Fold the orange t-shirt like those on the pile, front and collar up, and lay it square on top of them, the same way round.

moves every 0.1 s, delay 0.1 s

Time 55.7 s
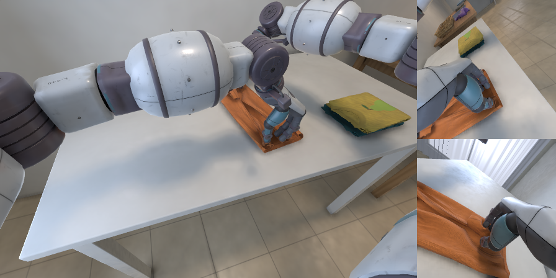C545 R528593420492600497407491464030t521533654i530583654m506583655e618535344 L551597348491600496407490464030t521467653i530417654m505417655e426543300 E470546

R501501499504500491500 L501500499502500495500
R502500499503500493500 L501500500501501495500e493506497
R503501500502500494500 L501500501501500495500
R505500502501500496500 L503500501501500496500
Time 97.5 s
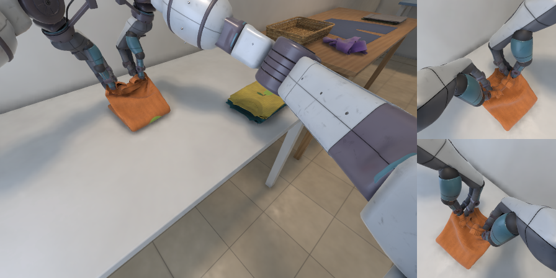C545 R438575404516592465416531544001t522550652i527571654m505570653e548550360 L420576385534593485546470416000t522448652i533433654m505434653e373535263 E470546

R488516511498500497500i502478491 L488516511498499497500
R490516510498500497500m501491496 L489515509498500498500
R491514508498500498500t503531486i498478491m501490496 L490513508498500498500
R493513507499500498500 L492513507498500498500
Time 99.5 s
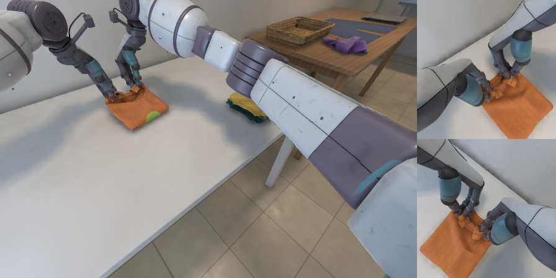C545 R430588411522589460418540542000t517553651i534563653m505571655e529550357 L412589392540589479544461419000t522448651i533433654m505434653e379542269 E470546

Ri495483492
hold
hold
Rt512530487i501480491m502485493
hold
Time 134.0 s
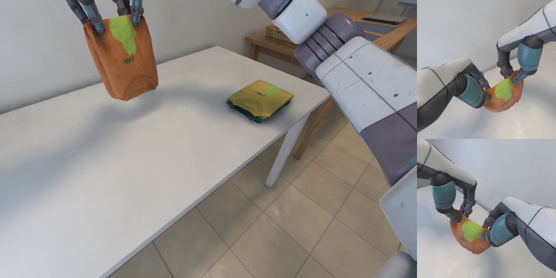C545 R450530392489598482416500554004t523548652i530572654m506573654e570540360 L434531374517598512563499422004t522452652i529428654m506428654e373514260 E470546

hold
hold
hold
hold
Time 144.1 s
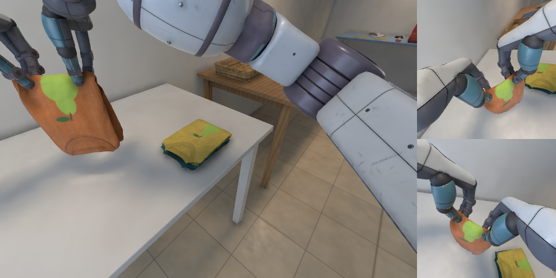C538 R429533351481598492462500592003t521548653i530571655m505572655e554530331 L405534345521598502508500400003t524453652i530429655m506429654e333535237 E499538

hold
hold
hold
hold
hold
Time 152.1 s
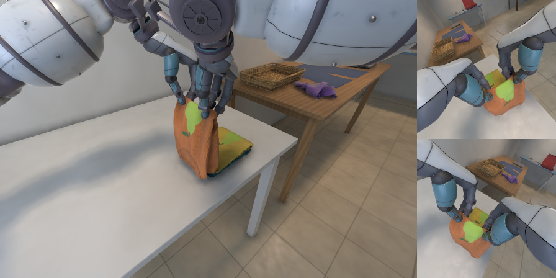C535 R501552355477597506559509580002t520549653i529571655m506572655e608505305 L484553372505597476418490443003t526453653i529429655m506431654e374543311 E506536

R509509508497500503500 L508508508498500502500
R508508508498500503500 L509509508498500502500
R508508508498500503500 L508509508498500503500e512497508
R508509508497500502500 L508508508498500503500e512496508
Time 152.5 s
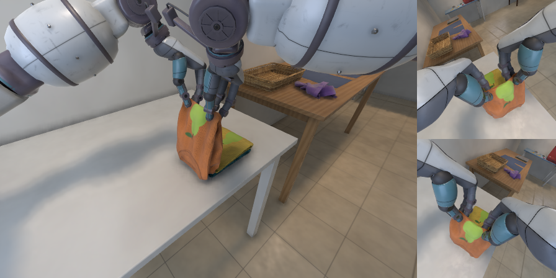C535 R504556359473596502559515580002t521548653i531570655m506572655e613510304 L487556376502596473419485443003t525453653i529429655m506431654e380543314 E506536

R508509507498500502500 L508508507498500502500
R506507506498500502500 L506508506498500502500
R505505504 L505505505
R503503503499500501500 L503503503499500501500
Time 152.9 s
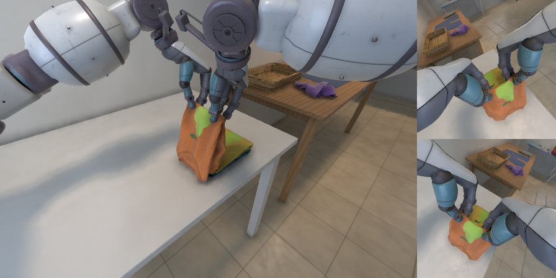C535 R507559361470595499558520579002t521548653i531570655m506572655e616513303 L490559378498595470420481444003t525453653i529429655m506431654e384542317 E506536

R502502502 L501502502
R501501501500501501500 L500501501
hold
hold
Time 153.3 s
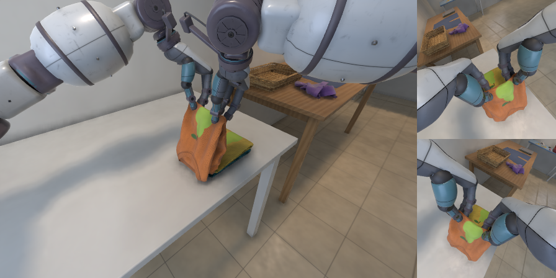C535 R507560362469595498558521578002t521548653i531570655m506572655e617515303 L491560379498595469420480444003t525453653i529429655m506431654e386542318 E506536

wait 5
L501500501
R501501501 L502501501500500501500
R502502502499499501500 L503502502499500501500
R504504504 L504504504499500501500
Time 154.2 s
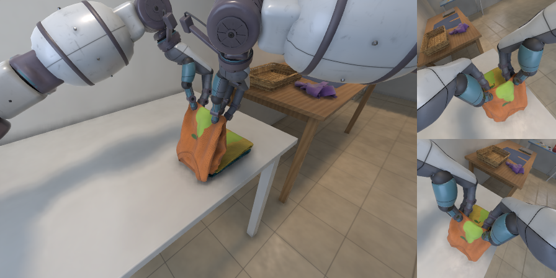C535 R507560362469595498558521579002t521548653i531570655m506572655e617515303 L491560379497595469420480444003t525453653i529429655m506431654e386542319 E506536

R506505505499500502500 L505505505498500502500
R506506506498501502500e506503497 L506506506498500502500
R507507507498500502500 L507507507498500502500
R508508507498500502500 L508508507498500502500
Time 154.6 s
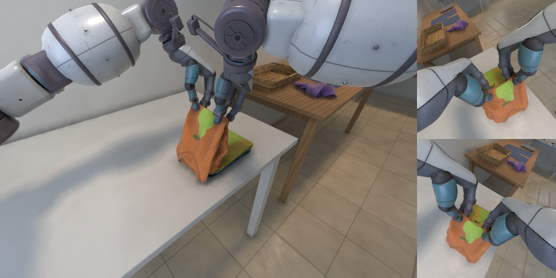C535 R509561364467594497558523578002t521548653i531570655m506572655e619517302 L493562381495594467420477444003t525453653i529429655m506431654e390542320 E506536

R509510507497500503500 L509510508498500503500
R509509509497500503500 L509509509498500503500
R509509509497500503500 L509509508497500503500
R508509508498500503500 L508509508497500503500
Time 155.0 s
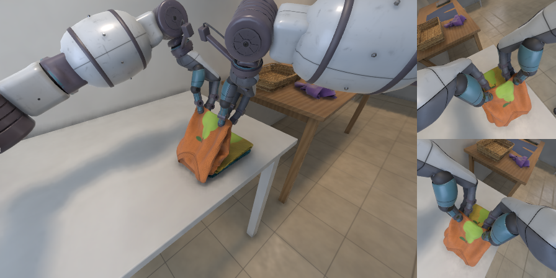C535 R513566367463593493557529577002t521548653i531570655m506572655e621521301 L496567385492593464421472445003t525453653i529429655m506431654e395543324 E506536

R508509508498500503500 L509509508498500503500
R508509508498500503500 L509509508498500503500
R509509508497500502500 L509510508498500503500
R509509508497500502500 L508510508498500503500
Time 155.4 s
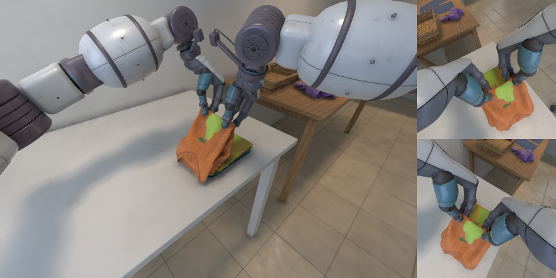C535 R516570370460591490555533576002t521548653i531570655m506571655e624525300 L499570387489591460423467446003t525453653i529429655m506431654e402543327 E506536

R508510508498500503500 L508510508498500503500
R508510507498500503500 L508509508498500503500
R508509508498500503500 L509509508497500503500
R508509508497500503500e505505497 L508509508497500503500
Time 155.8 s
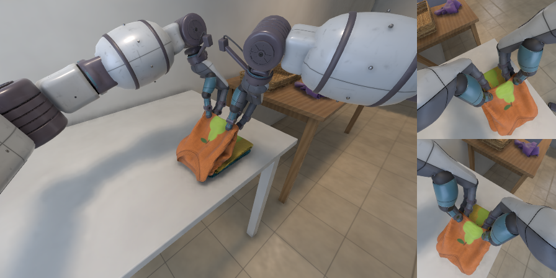C535 R519574374457589486554538575002t521548653i531570655m506571655e626529299 L502574391485589457424462447003t525453653i529429655m506431654e409543329 E506536

R508510508497500503500 L508510508498500503500e517498506
R508510508497500503500 L508510508498500503500e517497505
R508509508498500503500 L509509508498501503500
R508510507498501503500 L508510508497500503500
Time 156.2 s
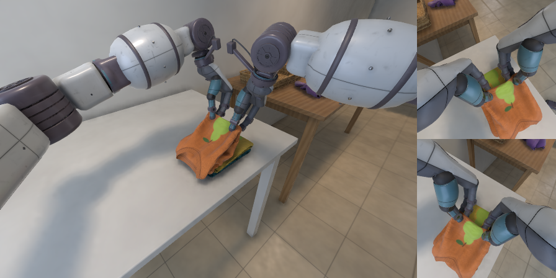C535 R522577377453586482552544573002t521548653i531570655m506571655e627530298 L506578394481586453426456449003t525453653i529429655m506431654e417542331 E506536

R508511507497500503500 L508511507497500503500
R508511508497500503500 L507510508498500503500
R508511508497500503500 L508511508498500503500
R507510507498500503500 L507510508498500503500
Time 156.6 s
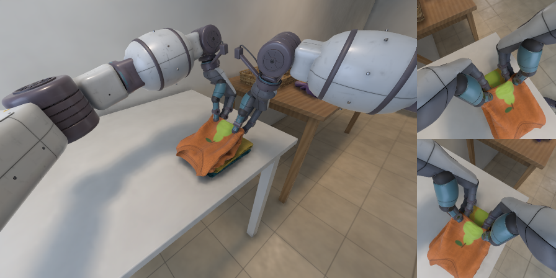C535 R526581380449583479550549571002t521548653i531570655m506571655e628534297 L509582397477583449428451451003t525453653i529429655m506431654e425542333 E506536

R506509506498500502500 L507510506498500502500
R505508505498500502500 L506508505498500502500
R504507504498500502500 L504507504
R504505503 L504505503499500502500
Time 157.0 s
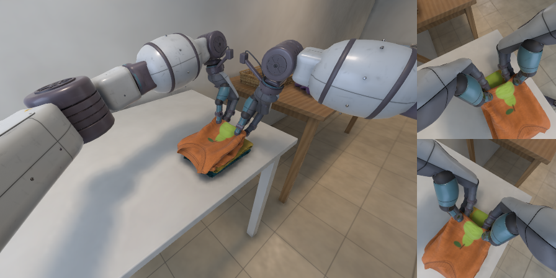C535 R528585383446581476548553570002t521548653i531570655m506571655e629538297 L512586400474580446430446453003t525453653i529429655m506431654e433543334 E506536

R503504502 L502503502
L502501502
R501501501499500501500 L500501501
hold
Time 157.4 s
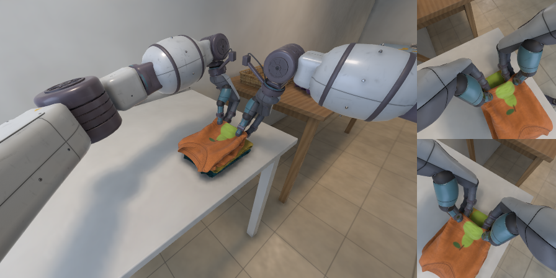C535 R529587384445580475548554569002t521548653i531570655m506571655e629539297 L513587401473579446431445454003t525453653i529430655m506431654e436543335 E506536

R500501500500500500500
L500500500499500500500
hold
hold
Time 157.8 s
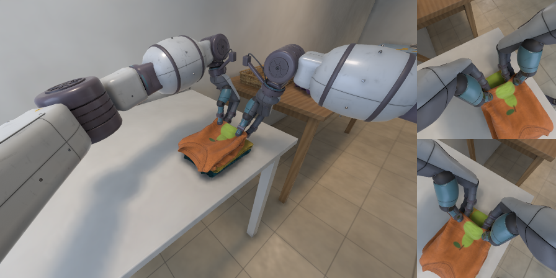C535 R529587384445579475547555569002t521548653i531570655m506571655e629539297 L513588401473579445431445454003t525453653i529430655m506431654e437543335 E506536

R501500500 L501500501
R502500501 L502500501
R503500502 L503499502
R504500502 L504500502
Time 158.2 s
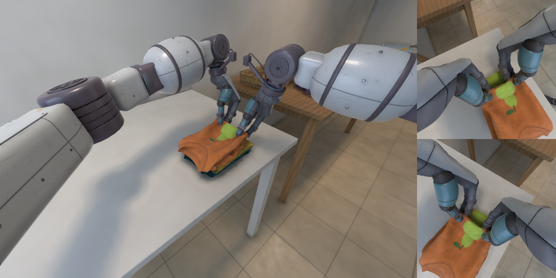C535 R530587384445579475547555569002t521548653i531570655m506571655e629539297 L513588401473579445431444454003t525453653i529430655m506431654e437543335 E506536

R504501502499501500500 L504500503500501500500
R505501503 L504501503
R504502503 L504501503
R504502503e501497499 L504501503
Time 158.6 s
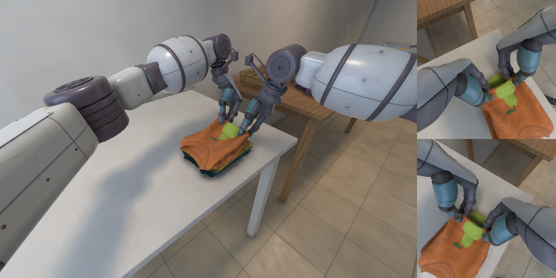C535 R531587385445579474548556568002t521548653i531570655m506571655e629539297 L515588402473579445430444455003t525453653i529430655m506431654e440543335 E506536

R504502503 L504502503
R504502503 L504502503
R504503502 L503504502
R503503502 L503503502
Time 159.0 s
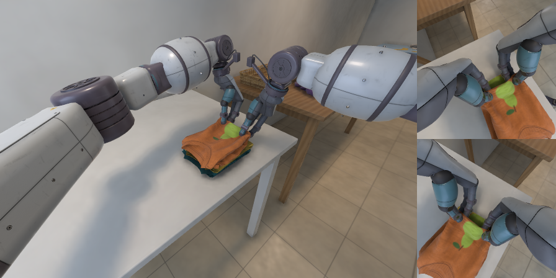C535 R533588386445579474548556568002t521548653i531570655m506571655e629539297 L516589403473579445430444455003t525453653i529430655m506431654e443543335 E506536

R502502502 L502503502
hold
R500501501 L501501500
R500501500
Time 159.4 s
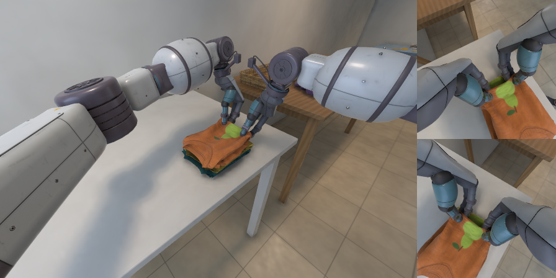C535 R534589387445579474548556568002t521548653i531570655m506571655e629539297 L517590404473579445430444455003t525453653i529430655m506431654e445543335 E506536

L500500500500500499500
hold
hold
hold
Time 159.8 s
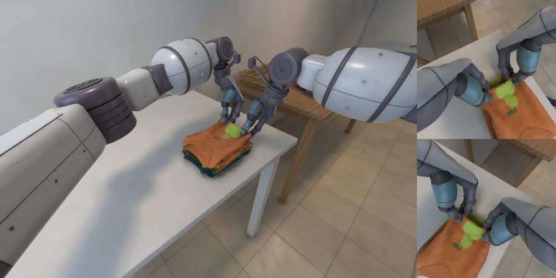C535 R534589387445579474548556568002t521548653i531570655m506571655e629540297 L517590404473579445430445455003t525453653i529430655m506431654e444544335 E506536

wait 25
R500500500501500499500 L500500500501500500500
R500499500502500498500t502512496i499492497m500495498 L501500500502500499500t498488496i500509497m500503499
R500499500502500498500t501504499i499497499m500498499 L501499499502500498500t497496498i500503498m500499500
R500499500503500498500t501498500i499501500m500500499 L501499499503500497500t496501500i501500500m500498501
R501500501503500497500t501498500 L500499500503500496500t496502500i500499500
